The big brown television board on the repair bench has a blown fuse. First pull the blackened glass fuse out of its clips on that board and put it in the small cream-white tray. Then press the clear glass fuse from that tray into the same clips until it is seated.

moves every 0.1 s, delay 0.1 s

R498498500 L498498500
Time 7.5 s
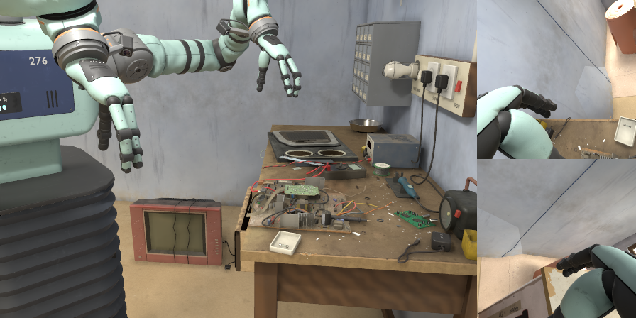C518 R461534367500600500562500421081t513490603i518589604m503590605e380472354 L518527460500600500439500579081t513510603i518411604m503410605e485512544

Lm500501500
Li498500500m500516499
Li497500500m500537488
Li496500500m501547468
Li497500500m502535463
Lm501515474
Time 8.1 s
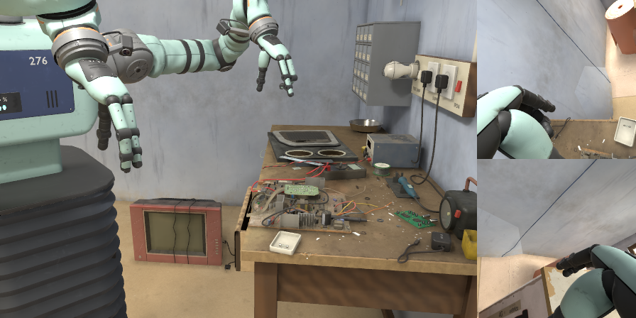C518 R461534367500600500562500421081t513490603i518589604m503590605e380472354 L518527460500600500439500579065t513510603i514411604m504456584e485512544

hold
Lm500501495
Lt503498501i501500500m500502497
Lt505483501i505503501m500502489
Lt503476502i505512503m500502489
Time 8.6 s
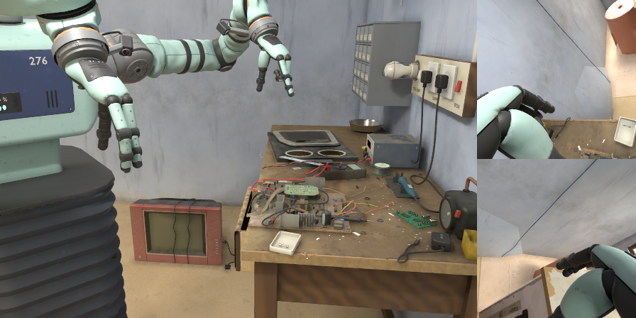C518 R461534367500600500562500421081t513490603i518589604m503590605e380472354 L518527460500600500439500579058t514509604i514412604m505465564e485512544

Lt502477500i504523504
Lt500486499i502523502
Li500523499
Li499517498
Li499514497
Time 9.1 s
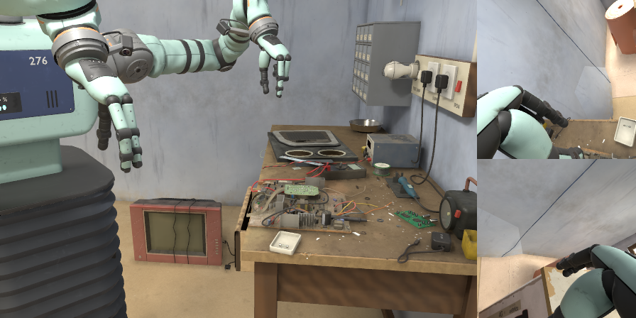C518 R461534367500600500562500421081t513490603i518589604m503590605e380472354 L518527460500600500439500579015t517483604i519445608m505466554e485512544

Li499509497
Li499506497
Li499505497
Li500505496
Li500505496
Li500505495
Li500504496
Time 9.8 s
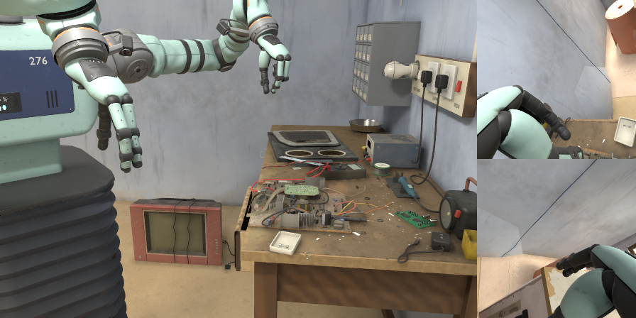C518 R461534367500600500562500421081t513490603i518589604m503590605e380472354 L518527460500600500439500579005t517482604i517464598m505466554e485512544

Li500502498
L497497501
hold
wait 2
L499498500
L502500500500501500500
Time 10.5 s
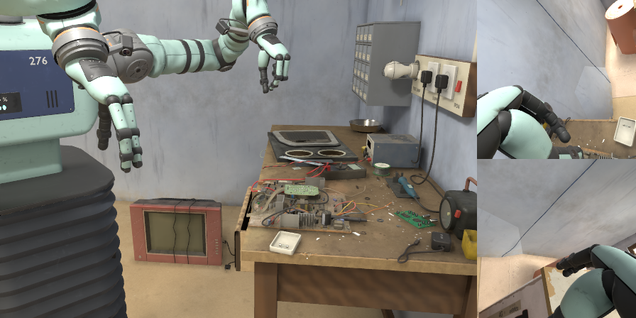C518 R461534367500600500562500421081t513490603i518589604m503590605e380472354 L517527460500600500439500579004t517482604i517465597m505466554e485512544

L507506500501502501500e504506497
Re501501500 L513513500502503502500e506511493
R499499500 L520520499502505503500e508514490
L524529497503508504500e511518486
L525537495504510504500e513520482
